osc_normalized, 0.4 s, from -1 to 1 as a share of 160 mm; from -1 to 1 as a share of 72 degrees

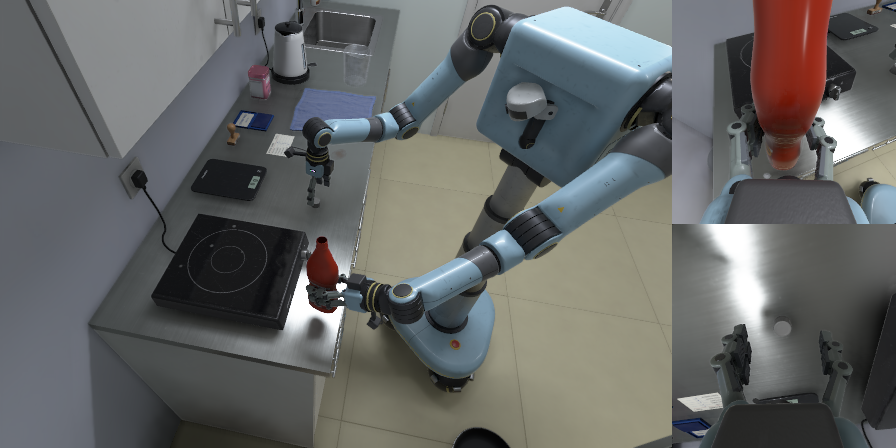R 473 -369 58, 1 1 -100, 82 57 1, 85. L 673 -51 116, 42 -80 -42, -90 -41 -12, 46. Camera 948 358 916, -40 -52 -76, -82 57 5

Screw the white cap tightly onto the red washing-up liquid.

[-0.005, -0.014, -0.005, -0.008, -0.003, 0.002, -0.63, 0.000, 0.000, 0.000, 0.000, 0.000, 0.000, 0.30]
